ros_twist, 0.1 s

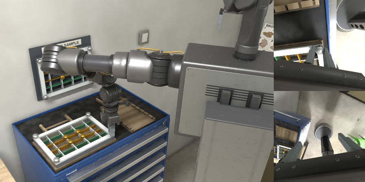R 487 11 497, 0 0 -100, 0 -100 0, 110. L 183 482 47, 0 0 -100, -82 -58 0, 23. Base. Camera -797 114 850, 85 22 -49, 26 -96 3

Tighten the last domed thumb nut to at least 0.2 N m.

right_twist: {linear: {x: 0.000, y: 0.000, z: 0.000}, angular: {x: 0.00, y: 0.00, z: 0.00}}
right_gripper: {position: 0.110}
left_twist: {linear: {x: 0.000, y: 0.000, z: 0.000}, angular: {x: 0.01, y: 0.00, z: -1.96}}
left_gripper: {position: 0.000}
cmd_vel: {linear: {x: 0.000, y: 0.000}, angular: {z: 0.00}}
